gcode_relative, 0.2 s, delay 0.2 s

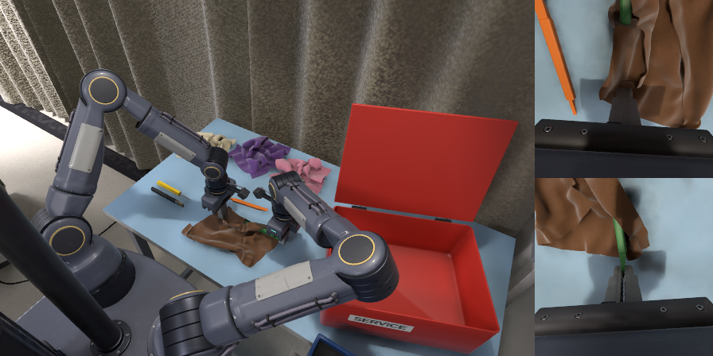R 431 -186 36, 0 0 -100, 100 1 0, 3. L 418 30 16, 0 0 -100, -100 -1 0, 0. Base. Camera -66 -451 868, 59 38 -72, 54 -84 0

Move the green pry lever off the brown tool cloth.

T1 G91 G1 X0.0 Y0.0 Z0.0 A0.0 B0.0 C0.0 S1.3
T2 G91 G1 X-0.2 Y2.6 Z-0.2 A0.0 B0.0 C0.0 S2.9
